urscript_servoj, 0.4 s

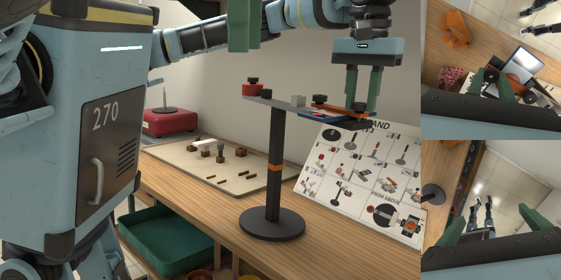R joints 122 44 -74 104 -64 115 -111, 373 -216 495, 0 0 -100, 0 -100 0, 110. L joints 113 10 -90 58 101 -99 -70, 555 71 377, 0 0 -100, -88 48 0, 28. Torso joints 510. Base. Camera 432 -654 498, -22 94 -27, 97 23 0
servoj([2.1308, 0.7602, -1.2889, 1.8180, -1.1220, 2.0116, -1.9415]) # right
rq_move(0) # right
servoj([1.9770, 0.1721, -1.5706, 1.0129, 1.7545, -1.7348, -1.2138]) # left
rq_move(190) # left
set_torso([0.510])
set_base([0.000, 0.000, 0.0000])

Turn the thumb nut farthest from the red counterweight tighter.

servoj([2.1338, 0.7597, -1.2875, 1.8181, -1.1207, 2.0129, -1.9400]) # right
servoj([1.9812, 0.1728, -1.5714, 1.0146, 1.7563, -1.7358, -1.5582]) # left
rq_move(255) # left
set_base([0.000, 0.000, -0.0001])
